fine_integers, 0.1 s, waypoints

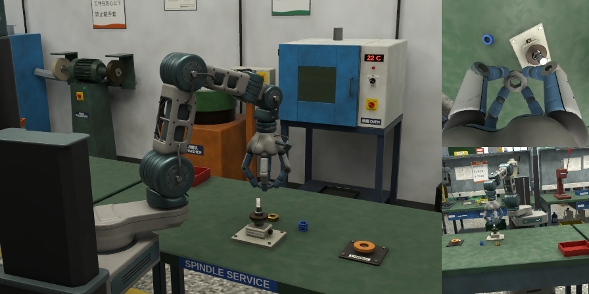R 450 -306 152, -1 1 -100, -21 98 1, 43, tips 0 -31 157, 31 0 157, 0 32 157, -31 0 157. Base. Camera -1013 -762 678, 89 37 -26, 37 -93 -2
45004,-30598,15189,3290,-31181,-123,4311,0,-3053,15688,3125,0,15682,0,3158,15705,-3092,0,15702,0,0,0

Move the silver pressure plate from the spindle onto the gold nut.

50007,-30519,12551,3307,-31241,-32,2906,0,-2041,15358,1659,0,15157,0,1541,15124,-1345,0,15040,-3,0,0
